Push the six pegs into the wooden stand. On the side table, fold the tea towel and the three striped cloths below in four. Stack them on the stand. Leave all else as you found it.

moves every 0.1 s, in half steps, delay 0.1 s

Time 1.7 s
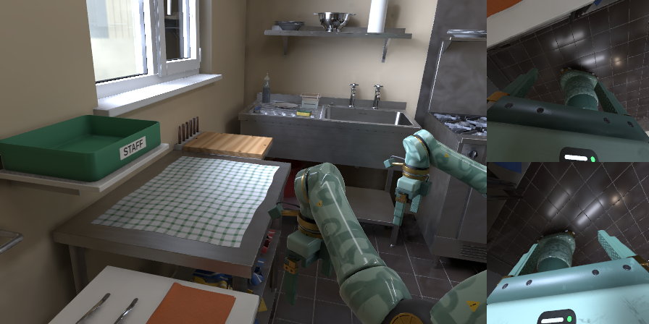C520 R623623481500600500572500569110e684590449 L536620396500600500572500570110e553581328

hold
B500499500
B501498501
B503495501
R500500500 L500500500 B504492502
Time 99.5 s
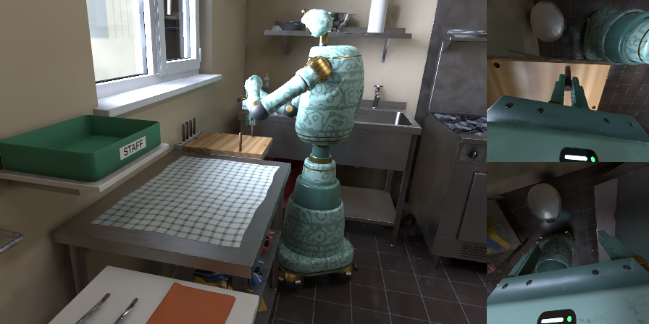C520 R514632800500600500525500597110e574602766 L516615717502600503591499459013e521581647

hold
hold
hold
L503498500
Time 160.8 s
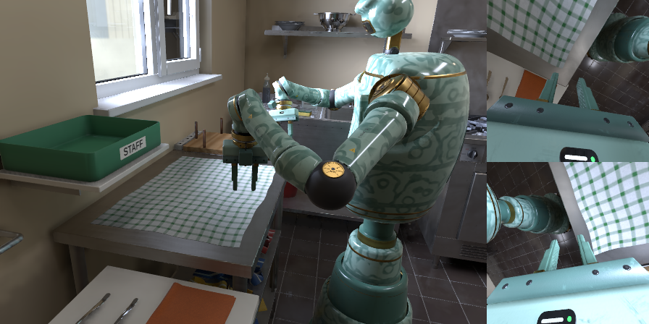C520 R544601593505595469409517537036e603565643 L503597463500600509600500502037e542566403

R483490564528486508500e492494500
R483488556524488507500e492494500
R487488548523490505500e492496500
R490490540520492505500e494496500
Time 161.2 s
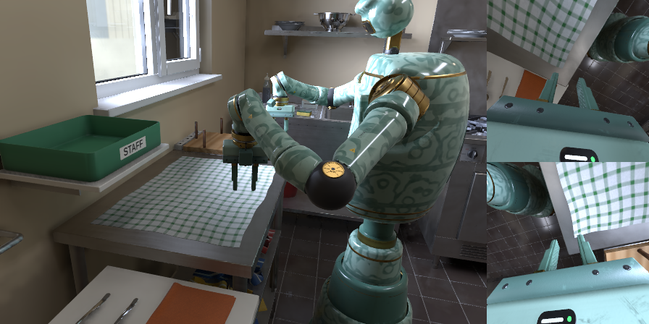C520 R540599606502599489404505529036e602564643 L503597463500600509600500503037e542566402

R491490530516494504500e497498500
R493492521511496503500
R496496513507498501500
R499498507
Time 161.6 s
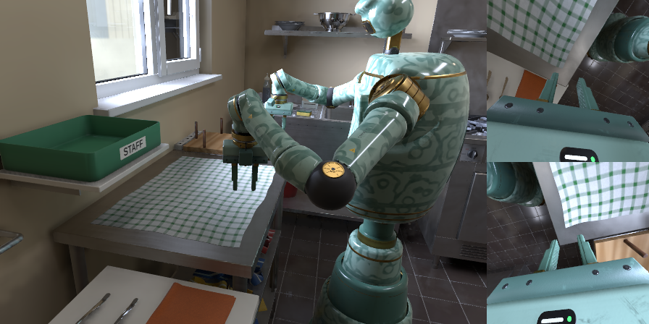C520 R538597612500600499403500525036e601563643 L503596463500600509600500502037e542566402

hold
hold
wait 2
R500518500 L496518499499504501500
R500540500 L490540499497510500500
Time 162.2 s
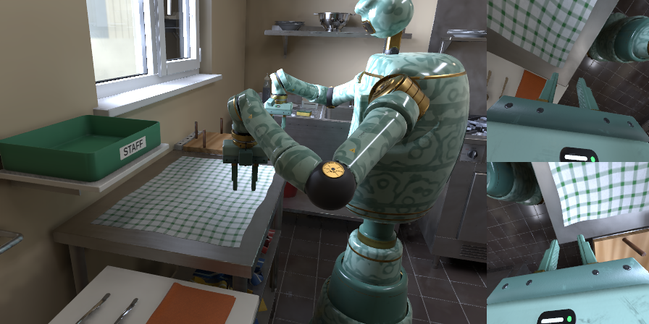C520 R538597613500600500403500525036e600563643 L503597463500600509600499502037e542566403

R497562500 L487562499494514500500
R494574500e514558474 L483576498493518502500
R497580500e515564470 L480580498494520503500
R497580500 L482580499494518503500e521566539
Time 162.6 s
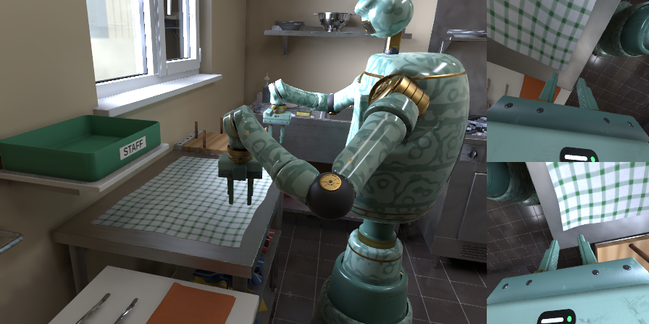C520 R538607613500600500403500525036e602572640 L501607463501600506600499494037e544574406

R497572500 L484574499494516503500
R497564500 L486564497494516503500
R497550500 L489550497496512502500
R499534501 L490536499496508502500
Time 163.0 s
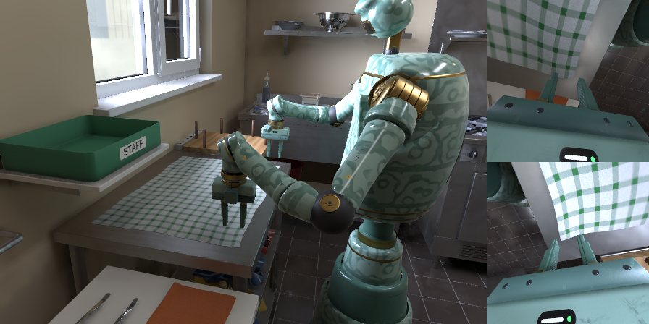C520 R537626613501600500403501525036e605582633 L497625463501600502598500479037e548586414

R500518500 L494518500
L500506500
hold
hold
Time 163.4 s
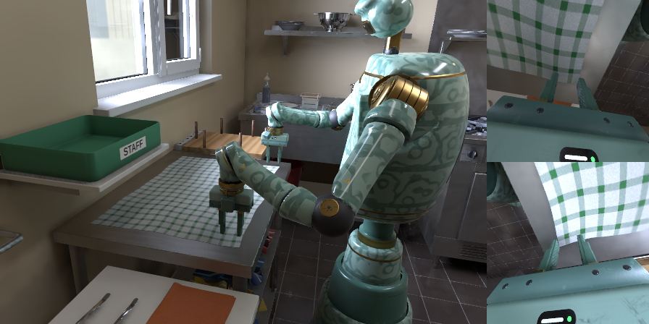C520 R537631613500600500403500525036e606585632 L495630463500600500597500475037e549589417

hold
hold
R499502499 L500502500
R497508500 L500508500
R494514500 L501514499
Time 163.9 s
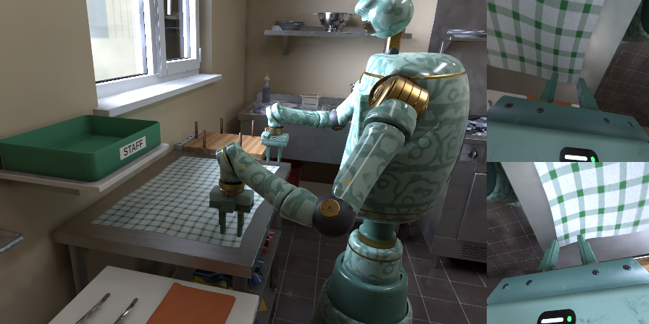C520 R536631613500600500403500525036e606585631 L495631462500600500597500476037e549589417

R494516500 L501516499
R496518499 L500516500
R497518500499500501500 L500518500
R500516500 L501516499e512514508
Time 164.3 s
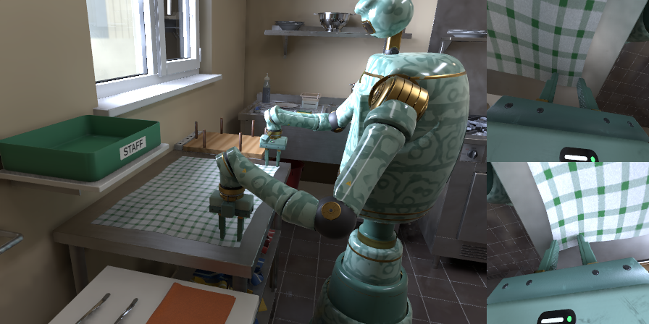C520 R535635613500600500403500525036e605587630 L495635462500600500597500476037e551590418

R501514499 L501514499
R501510499 L500510500
R501512499 L500508503
R501514499e503512489 L500506503500502500497
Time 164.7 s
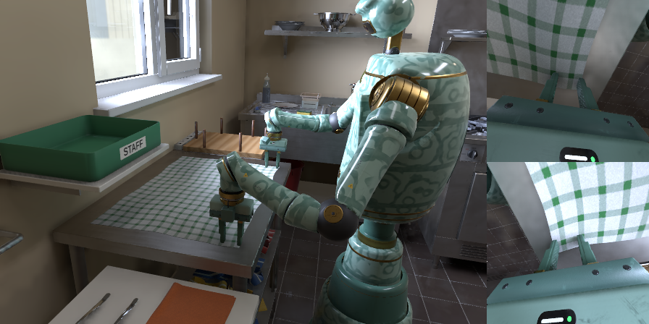C520 R535636613499600500403500525036e606588629 L495637462500600500597500476037e552593419

hold
L500506500500500500500
hold
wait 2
R501508499 L500504500500500500503
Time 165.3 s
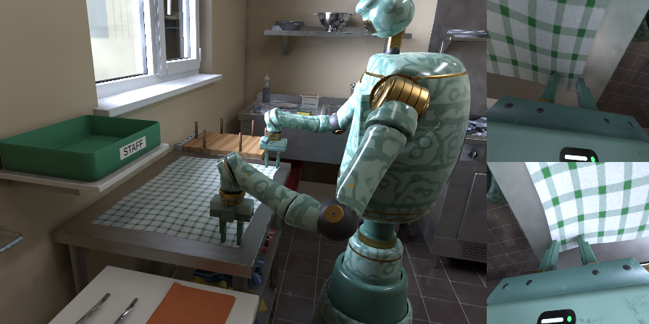C520 R535636613500600500403500525036e606589628 L495637462500600500597500475034e552593419

R501502499500500500495 L500502500500500500497
L500500500
hold
hold
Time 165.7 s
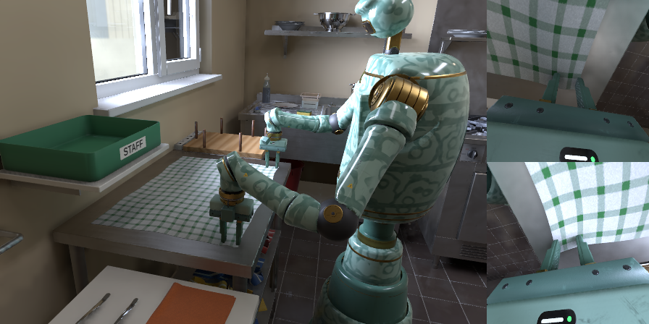C520 R535636613500600500403500525031e606589628 L495637462500600500597500475031e552593419

hold
R500502500500500500495 L500502500500500500495
hold
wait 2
R501502499500498500495 L500500500500500500495
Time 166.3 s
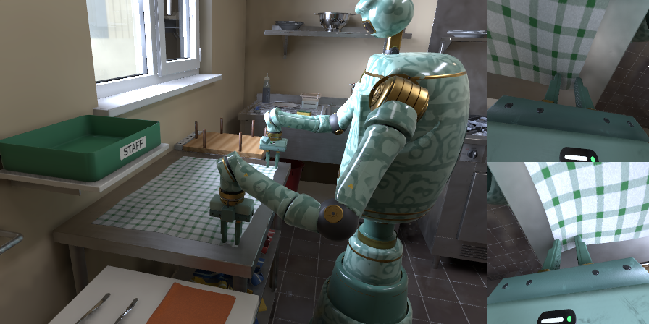C520 R535636613499600500403500525027e606589628 L495637462500600500597500475026e552593419

hold
R500502500500500500497
hold
hold
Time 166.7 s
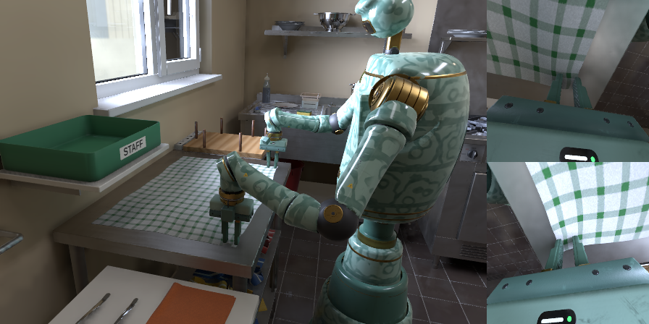C520 R535636613499600500403500524020e606589628 L495637462500600500597500475022e552592419

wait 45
R500502500500500500497 L500502500500500500495
hold
L501500499500500500497
R500502500500500500497
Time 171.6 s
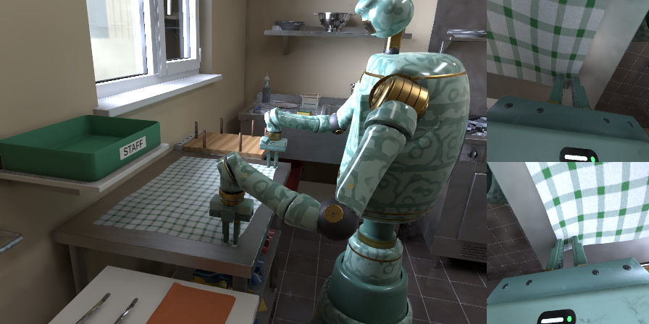C520 R535636613500600500403500525017e606589628 L495637462500600500597500475017e552592419

L500502500
hold
R501502501500500500497 L500500500500500500497
R501502501500500500497
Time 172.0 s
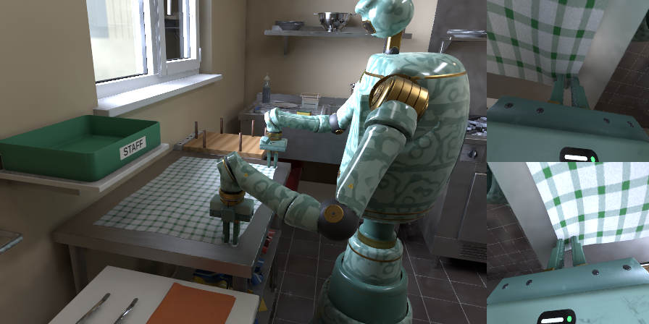C520 R535636613500600500403500525015e606589628 L495637462500600500597500475014e552592419

R500502500500500500497
hold
R500502500500500500495 L500502500500500500494
L500502500500500500494
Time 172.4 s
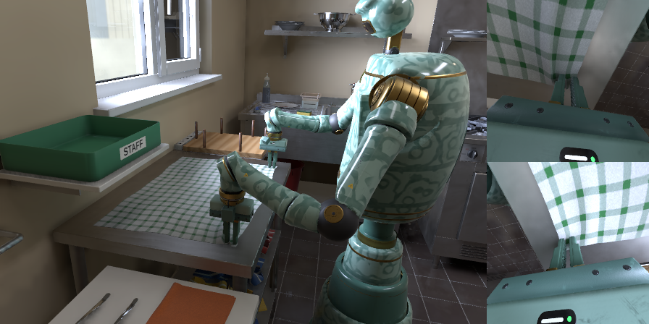C520 R535636613500600500403500525009e606589628 L495637462500600500597500475012e552592419

hold
L500502500
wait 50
R501494501 L500492500
R501482501 L501482499
R500470500 L501472499500500500495
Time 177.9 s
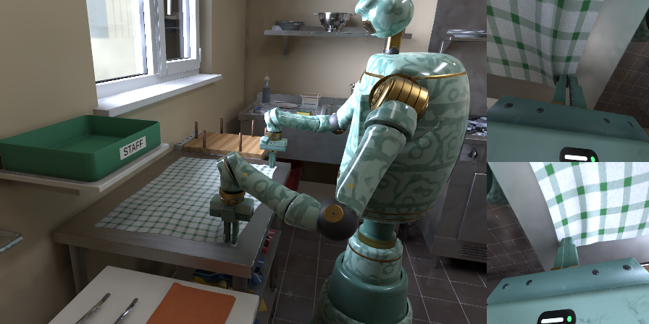C520 R535636613500600499403500525000e606588628 L495636462500600500597501475003e552592419

R500464500 L500466500
R500462500 L500462500
R500462500 L501462501
R503472500 L501470499
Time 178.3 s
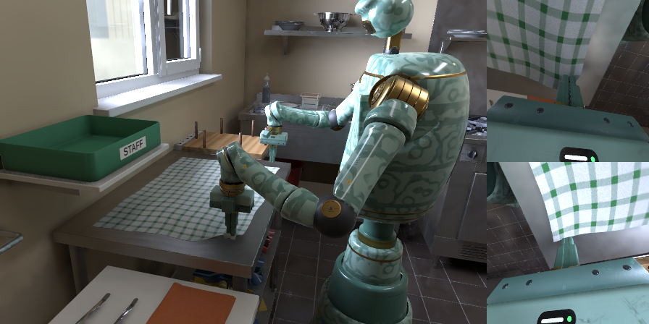C520 R535629613499600500403499525000e605585631 L495629462499600500597501475002e550588416

R501480501 L501480499e493494499
R500490500
hold
hold
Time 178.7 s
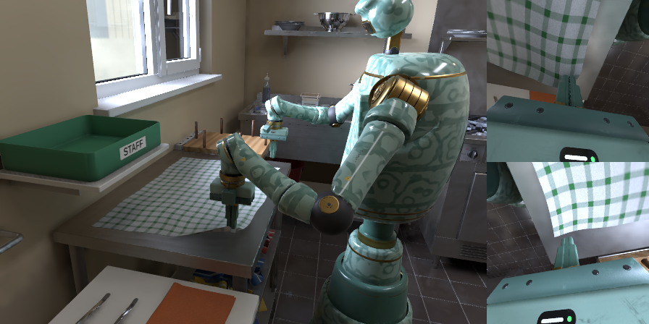C520 R535624613499600500403500525000e604582633 L495625462500600500597501475002e548586415

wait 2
R497502497500500500509
R494506494500500500524
R491510492
R490514487500500500518
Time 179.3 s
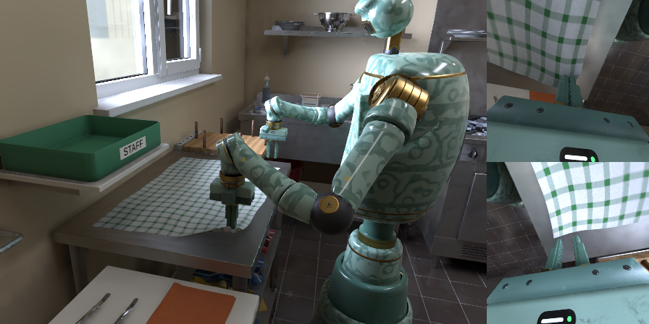C520 R534625613500600499403500525024e603582633 L495625462500600500597501475002e548587415

R490516487
R491518492500500500518
R494520494e497518483
R497520494
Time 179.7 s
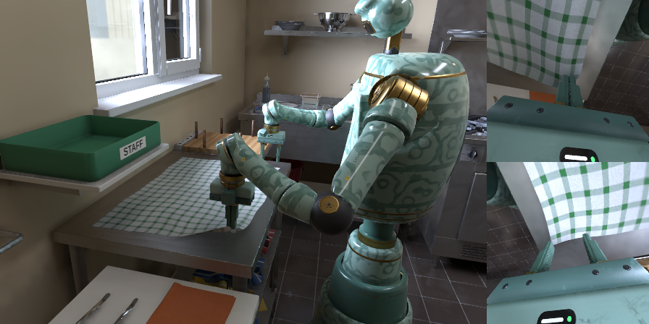C520 R532628610500600499403500525060e601585630 L495625462500600500597500475002e548587415

R498522496
R500522500
R500520500
R500516500
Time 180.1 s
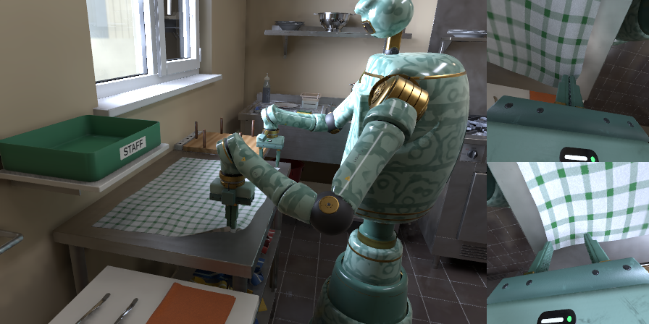C520 R531633610500600499403500525060e601588627 L495625462500600500597500475002e548587415

R500512500
R500508500
hold
hold
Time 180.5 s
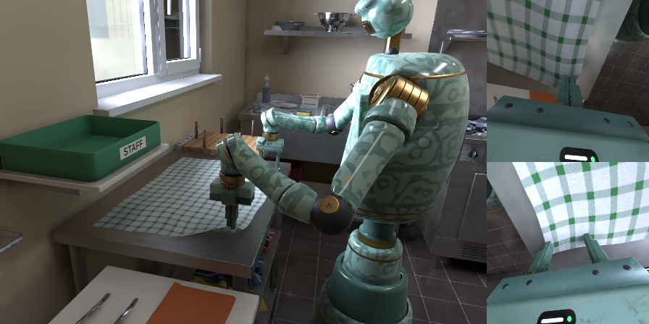C520 R531636610500600499403500525060e602589626 L495625462500600500597500475002e548587415

R503502500500500500497
hold
R500502500
R500502500
hold
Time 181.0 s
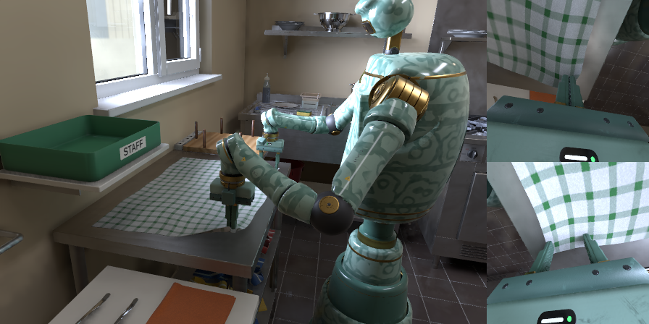C520 R531636610500600499403500525057e602589626 L495625462500600500597501475002e548587415

R500502500500500500495
hold
R501502499500500500492
hold
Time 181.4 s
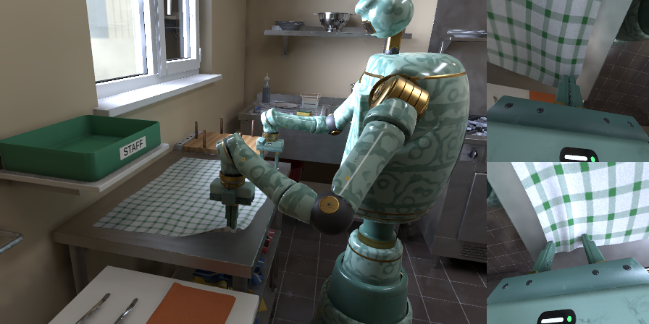C520 R531636610500600500403500524044e602589626 L495625462500600500597501475002e548587415

hold
R501502501500500500492
hold
hold
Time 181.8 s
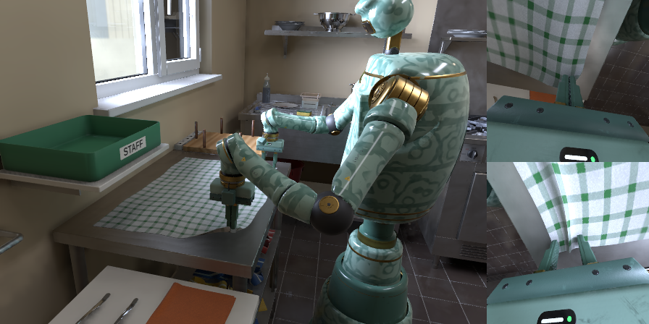C520 R531636610500600500403500524036e602589626 L495625462500600500597501475002e548587415

R500502500500500500492
hold
R503502500500500500492
hold
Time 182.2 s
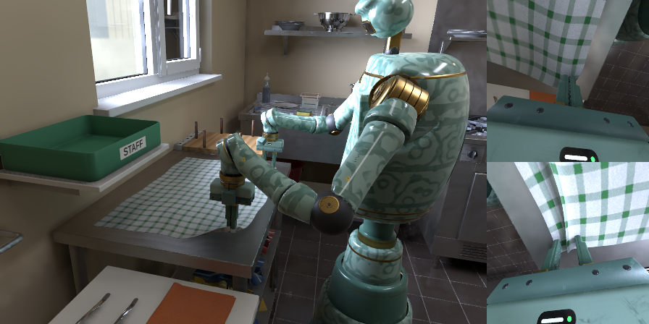C520 R531636610500600500403500524020e602589626 L495625462500600500597501475002e548587415

hold
R500502500500500500491
hold
hold
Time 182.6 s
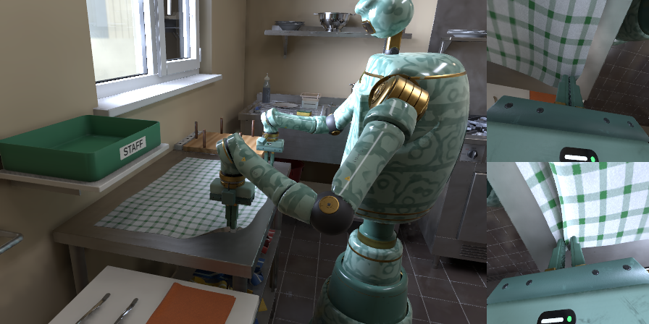C520 R531636610499600500403500524012e602589626 L495625462500600500597501475002e548587415

R500502500500500500494
R500502500500500500494
hold
hold
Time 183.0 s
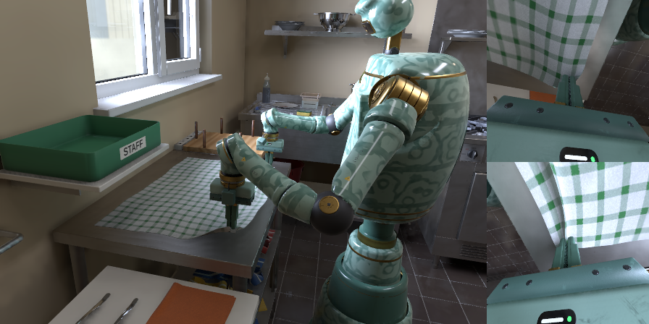C520 R531636610500600500403500524003e602589626 L495625462500600500597501475002e548587415

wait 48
R504492501 L501492501
R507480504500500503500 L504484501500500503500
R509464505502500507500 L507476501500500506500
R510454504502500507500 L508472500502500507500
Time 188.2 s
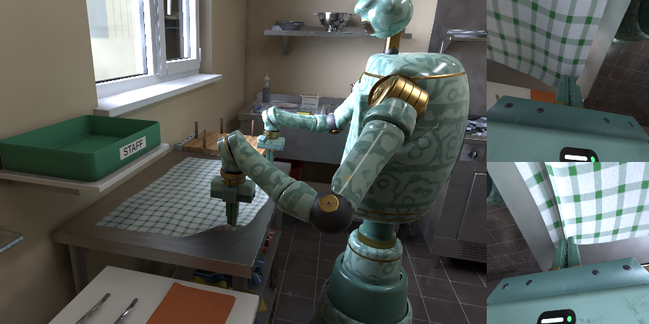C520 R532633610498600500403498524003e602588628 L496623462498600500597502475002e548586414

R510452504503500506500e510482518 L508468500503500506500
R510452504502500504500e509482517 L507466501503500506500
R510452504500500506500 L506462500502500507500
R509450503502500507500 L507458498502500507500
